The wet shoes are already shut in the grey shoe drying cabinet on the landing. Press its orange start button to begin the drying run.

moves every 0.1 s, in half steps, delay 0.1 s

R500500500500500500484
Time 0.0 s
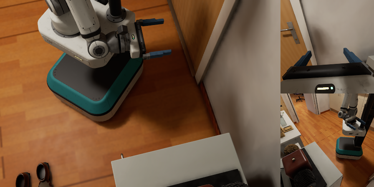C568 R530728395598507518518503402110e443648431

R498502496502502502500
R494508492504504506469
R487516482508508514500
R479526471511512522466
R473532463513516526500
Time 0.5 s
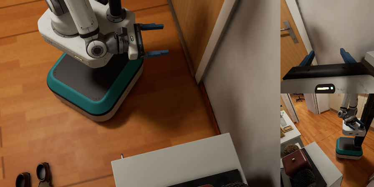C568 R528730393598513515514507401084e442648431

R471536461515518528468
R471536459515520528500
R471536457515520528470
R471536457515522528500
R471538457515522528473
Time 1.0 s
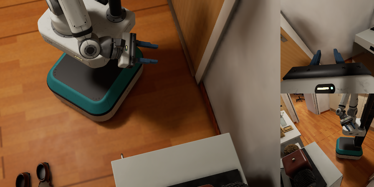C568 R521739382593536503495521402039e439647434

R469538457513524528500
R469538455513526526475
R471536453513526526500
R469536453511528524500
R469538453511528524500
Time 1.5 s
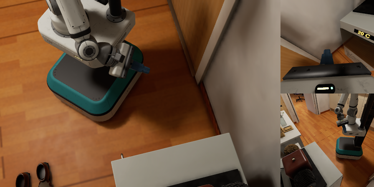C568 R512750370580559488465529411000e438647434

R469538453509530524500
R469538451509530524500
R469538451507530522500
R470536449505532520500
R472538449505532520500
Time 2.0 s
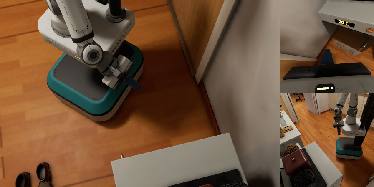C568 R504760357562574474438526426000e440648430

R472538447503534520500
R472538445501534520500
R472536443497536518500
R472536441496536516500
R474536439496536514500
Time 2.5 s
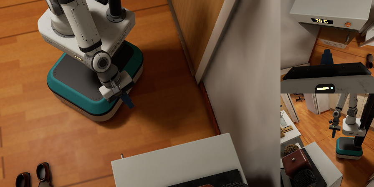C568 R497769343539582459415514449000e445651422

R476536439494534514500
R478536437490534512500
R482534435488534510500
R486532434484534508500
R492528434480532503500
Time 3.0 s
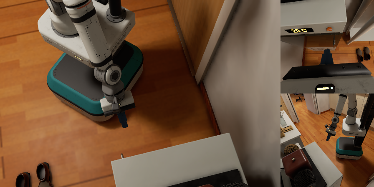C568 R492777328519581445404504473000e452656412

R496526438480528501500
R500522446482522499500
R501514460486516500500
R503508474490510500500
R500502486494506500500
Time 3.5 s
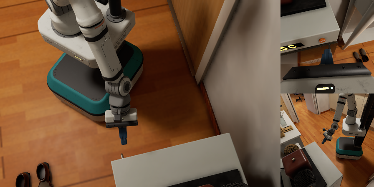C568 R492783315505573431400500492000e460664401

R500502496
R500500500
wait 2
R500500498
R504500494
R506502492
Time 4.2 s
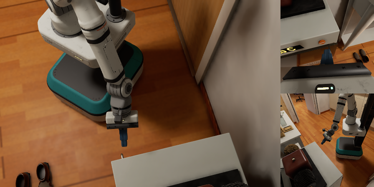C568 R492783314504571430400500494000e461665400

R508502492
R508502490
R508502490
R506502490
R506502490
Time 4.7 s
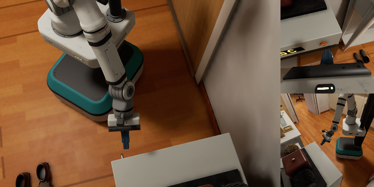C568 R494784311504571430400500494000e463666398

R504500488
R504500488
R504500490
R504500490
R504500488
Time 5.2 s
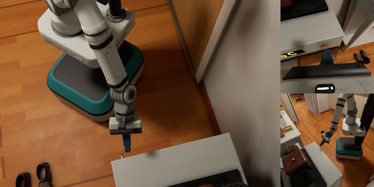C568 R495784309504571430400500494000e463667397

R502500488
R502500488
R502500488
R502498488
R502500490
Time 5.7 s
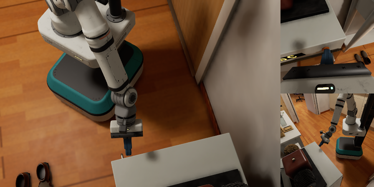C568 R496784305504571430400500494000e464669395

R502498488
R502498488
R500500500500500500500
hold
hold
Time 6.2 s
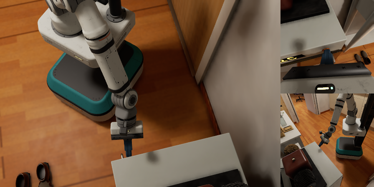C568 R496784305504572431400500494000e464669395

hold
hold
hold
R500498500498500500522
R498498510
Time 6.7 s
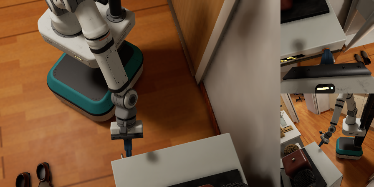C568 R496784305504572430400500494000e464669395

R495496524500500500540
R491488546500500500538
R486476564500500500540
R482464575500500500540
R482454573500500500540
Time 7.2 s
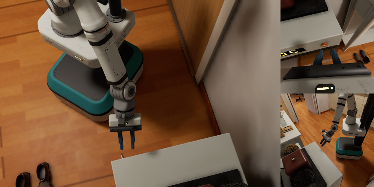C568 R494781315504571430400500494038e461662403

R484446570500500500540
R484442564500500500540
R486444558500502500540
R489450548502500500540
R493462532502500500500
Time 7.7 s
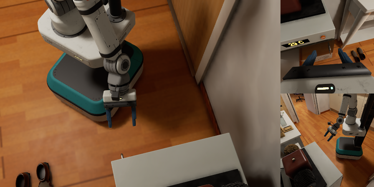C568 R490767331504571429400500494083e452652421

R495476518
R498490508
hold
R500500500
hold
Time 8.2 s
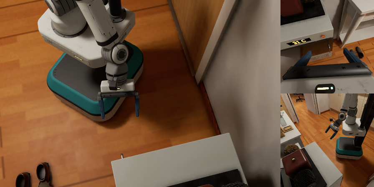C568 R489763335504571430400500494110e450651425

hold
hold
hold
hold
hold
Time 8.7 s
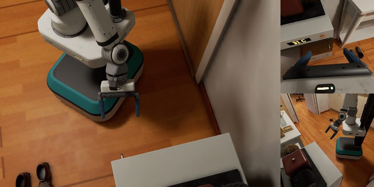C568 R489763335504571430400500494110e450651425

hold
hold
hold
hold
hold
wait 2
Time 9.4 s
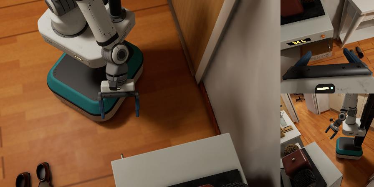C568 R489763335504571430400500494110e450651425

hold
hold
hold
hold
hold
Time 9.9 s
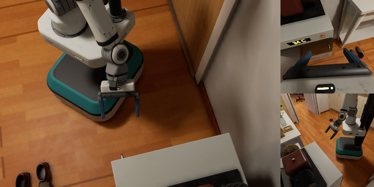C568 R489763335504571430400500494110e450651425

done
